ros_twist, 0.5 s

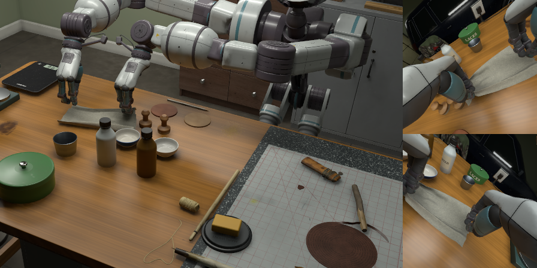R 692 -610 967, 2 1 -100, 98 20 2, 0, tips 20 52 152, 31 65 154, 5 64 154. L 653 -420 968, 1 0 -100, -99 -12 -1, 0, tips 20 -47 154, 29 -63 155, 6 -62 154. Camera 1947 360 1840, -78 -31 -54, -40 91 6

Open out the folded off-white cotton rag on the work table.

right_twist: {linear: {x: -0.006, y: 0.003, z: -0.007}, angular: {x: 0.02, y: -0.05, z: -0.05}}
right_gripper: {position: 0.032}
right_thumb: {thumb_x: 0.000, thumb_y: -0.043, thumb_z: 0.003}
right_index: {index_x: 0.000, index_y: 0.041, index_z: 0.003}
right_middle: {middle_x: 0.000, middle_y: 0.040, middle_z: 0.001}
left_twist: {linear: {x: 0.000, y: 0.000, z: 0.000}, angular: {x: 0.00, y: 0.00, z: 0.00}}
left_gripper: {position: 0.000}
left_thumb: {thumb_x: 0.000, thumb_y: 0.000, thumb_z: 0.000}
left_index: {index_x: 0.000, index_y: 0.000, index_z: 0.000}
left_middle: {middle_x: 0.000, middle_y: 0.000, middle_z: 0.000}
